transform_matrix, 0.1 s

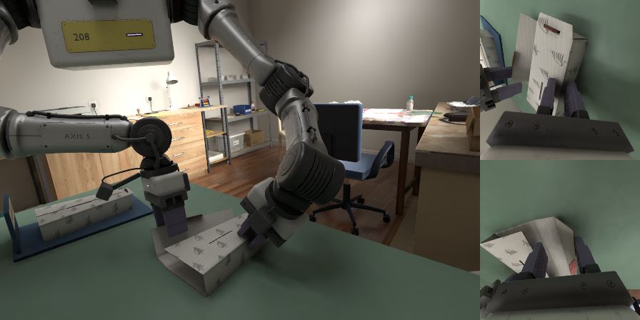R 391 81 52, 14 6 -99, -93 -33 -15, 48. L 474 221 44, -52 -38 -76, 62 45 -65, 19. Base. Camera 918 95 316, -93 24 -27, 27 96 -8
right matrix: 0.339 -0.930 0.142 0.391 -0.941 -0.335 0.056 0.081 -0.005 -0.153 -0.988 0.052; gripper: 0.048
left matrix: -0.589 0.618 -0.520 0.474 0.808 0.447 -0.383 0.221 -0.004 -0.646 -0.763 0.044; gripper: 0.019
base: 0.000 0.000 0.000

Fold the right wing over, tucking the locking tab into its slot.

right matrix: 0.372 -0.886 0.276 0.398 -0.928 -0.356 0.109 0.084 0.001 -0.297 -0.955 0.051; gripper: 0.044
left matrix: -0.586 0.623 -0.519 0.470 0.810 0.448 -0.378 0.220 -0.003 -0.642 -0.767 0.038; gripper: 0.018
